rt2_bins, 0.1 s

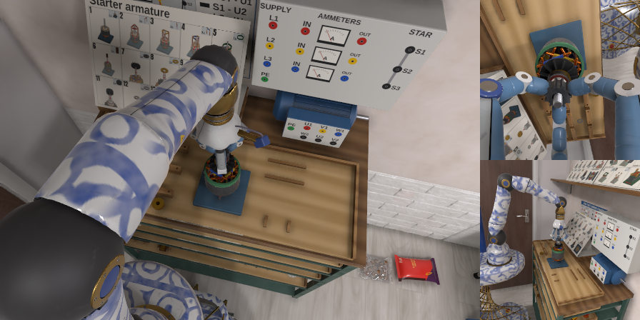R 452 -65 198, 1 -3 -100, -74 68 -3, 26, tips 0 -23 133, 18 9 132, -18 9 132. Base. Camera 120 -158 797, 48 7 -87, 22 -97 4

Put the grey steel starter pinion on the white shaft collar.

0 128 128 128 128 128 128 211 128 125 130 130 130 130 126 130 129 128 128 128
